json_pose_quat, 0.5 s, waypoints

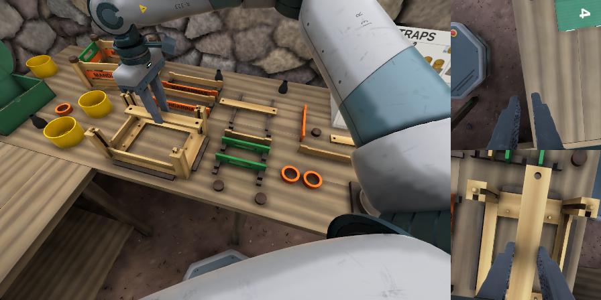R 568 23 165, -4 -6 -100, -82 57 0, 33. L 381 436 218, 0 0 -100, 57 82 0, 18. Base. Head -18 54. Camera 124 -20 560, 55 -19 -81, -32 -95 0
{"right": {"position": [0.568, 0.023, 0.165], "rotation": [0.030, 0.465, -0.885, 0.018], "gripper": 0.033}, "left": {"position": [0.381, 0.436, 0.218], "rotation": [0.001, -0.296, -0.955, -0.001], "gripper": 0.018}, "base": [0.000, 0.000, 0.000], "head": [-0.323, 0.948]}

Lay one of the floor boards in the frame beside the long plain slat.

{"right": {"position": [0.560, 0.099, 0.066], "rotation": [0.026, 0.465, -0.885, 0.015], "gripper": 0.000}, "left": {"rotation": [0.001, -0.296, -0.955, 0.000]}}
